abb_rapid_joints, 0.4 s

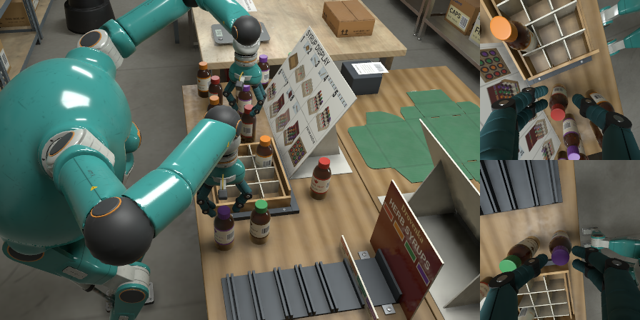R joints 151 100 -109 133 111 -85 -115, 371 -276 137, 0 0 -100, -99 10 0, 36, tips 0 -27 145, 12 26 146, -12 26 147. L joints 135 57 -86 102 -68 87 -133, 480 74 154, 0 -1 -100, -90 43 0, 36, tips 0 27 145, 12 -26 147, -12 -26 147. Torso joints 365. Base. Camera 291 -908 856, 13 73 -67, 99 -17 1
T_ROB_R: MoveAbsJ [151.1,99.9,-108.8,133.3,111.1,-84.8,-115.2], vmax, fine, tool0;
T_ROB_R: g_MoveTo 36.3;
T_ROB_R: Set_thumb [0.0,-27.2,145.4];
T_ROB_R: Set_index [11.5,26.0,146.2];
T_ROB_R: Set_middle [-11.5,26.5,146.6];
T_ROB_L: MoveAbsJ [134.8,56.9,-85.8,102.1,-68.5,87.1,-132.6], vmax, fine, tool0;
T_ROB_L: g_MoveTo 36.5;
T_ROB_L: Set_thumb [0.0,27.4,145.2];
T_ROB_L: Set_index [11.5,-26.1,146.7];
T_ROB_L: Set_middle [-11.5,-26.2,146.7];
Set_torso [365.3];
Set_base [0.0,0.0,0.0];

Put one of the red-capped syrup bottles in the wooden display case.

T_ROB_R: MoveAbsJ [149.4,99.7,-109.3,134.2,109.5,-82.8,-114.6], vmax, fine, tool0;
T_ROB_R: g_MoveTo 7.0;
T_ROB_R: Set_thumb [0.0,-18.8,144.5];
T_ROB_R: Set_index [11.5,20.5,146.3];
T_ROB_R: Set_middle [-11.5,19.3,145.8];
T_ROB_L: g_MoveTo 36.9;
T_ROB_L: Set_thumb [0.0,27.8,146.0];
T_ROB_L: Set_index [11.5,-25.5,146.7];
T_ROB_L: Set_middle [-11.5,-25.6,146.6];
Set_base [-0.1,0.1,0.0];
